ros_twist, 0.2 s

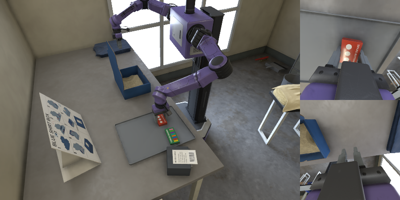R 521 -287 197, 0 0 -100, 16 -99 0, 24. L 377 439 19, 0 0 -100, -100 -9 0, 54. Base. Camera 593 1207 894, -15 -73 -66, -97 24 -5

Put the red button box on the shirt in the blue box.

right_twist: {linear: {x: 0.000, y: 0.000, z: 0.000}, angular: {x: 0.00, y: 0.00, z: 0.00}}
right_gripper: {position: 0.024}
left_twist: {linear: {x: 0.000, y: 0.000, z: 0.070}, angular: {x: 0.00, y: 0.00, z: 0.00}}
left_gripper: {position: 0.049}
cmd_vel: {linear: {x: 0.000, y: 0.000}, angular: {z: 0.00}}
